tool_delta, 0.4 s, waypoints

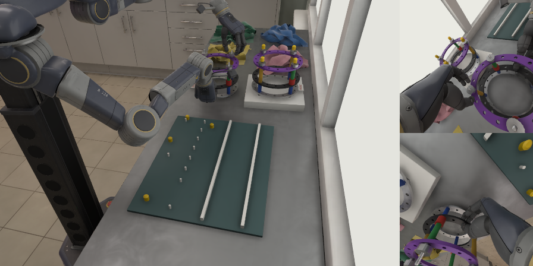R 27 589 1035, 19 31 93, -6 95 -30, 0, tips 15 39 123, 23 53 125, 6 52 126, -10 43 56, -22 42 51. L 109 491 1167, 0 100 1, -78 -1 63, 36, tips 15 -22 125, 24 -72 126, 7 -73 126, -10 -42 62, -22 -41 57. Base. Camera 641, -3 62 79, 100 4 0

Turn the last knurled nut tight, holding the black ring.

R500500500500500500500t502525488i499491497m498476482r500499500l500500500 L501500501500501429501t499500500i500500500m500500500r500500503l500501501 B500500500
